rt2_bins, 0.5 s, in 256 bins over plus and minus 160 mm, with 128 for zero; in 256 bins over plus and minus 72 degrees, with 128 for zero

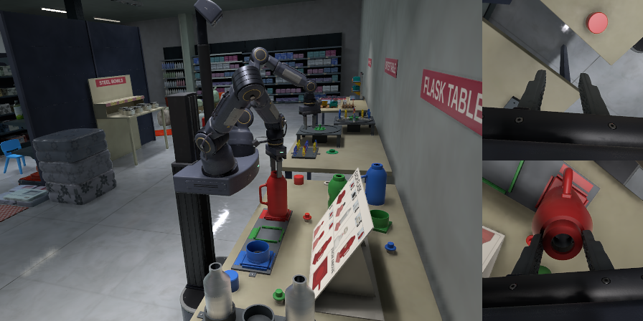R 300 -92 215, 0 1 -100, -60 80 1, 48. L 389 418 306, 0 0 -100, -82 -57 0, 41. Base. Camera 572 -1365 690, -30 90 -30, 95 30 -6

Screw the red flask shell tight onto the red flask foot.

0 128 128 128 127 128 32 156 128 128 128 128 128 128 161 128 128 128
